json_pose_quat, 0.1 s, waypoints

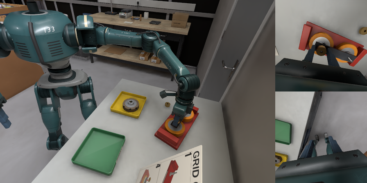R 453 -88 206, 0 -1 -100, 0 -100 1, 51. L 474 566 90, -1 0 -100, -72 69 1, 38. Base. Camera 837 263 583, -76 22 -61, 25 97 4
{"right": {"position": [0.453, -0.088, 0.206], "rotation": [0.003, 1.000, 0.000, 0.002], "gripper": 0.051}, "left": {"position": [0.474, 0.566, 0.090], "rotation": [0.003, 0.391, -0.920, -0.004], "gripper": 0.038}, "base": [0.000, 0.000, 0.000]}

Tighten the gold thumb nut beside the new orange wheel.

{"right": {"position": [0.453, -0.087, 0.206], "rotation": [-0.001, 1.000, 0.000, 0.000]}, "left": {"position": [0.474, 0.566, 0.091], "rotation": [-0.001, 0.588, -0.809, -0.005]}, "base": [0.000, 0.000, 0.001]}
